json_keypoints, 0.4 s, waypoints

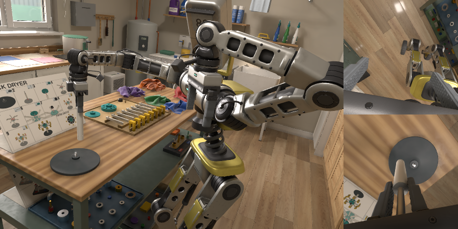R 524 -164 229, 0 0 -100, -24 97 0, 25. L 199 277 388, 0 0 -100, 0 -100 0, 110. Base. Camera 478 857 631, -31 -88 -37, -95 29 11
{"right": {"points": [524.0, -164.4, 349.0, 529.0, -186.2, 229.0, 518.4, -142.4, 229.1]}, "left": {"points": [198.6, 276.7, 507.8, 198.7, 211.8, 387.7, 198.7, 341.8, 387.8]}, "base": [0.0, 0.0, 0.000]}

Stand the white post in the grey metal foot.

{"right": {"points": [541.3, -111.7, 331.5, 544.7, -122.2, 211.5, 538.4, -101.6, 211.4]}, "left": {"points": [198.6, 277.0, 507.7, 198.6, 212.0, 387.7, 198.6, 342.0, 387.7]}}
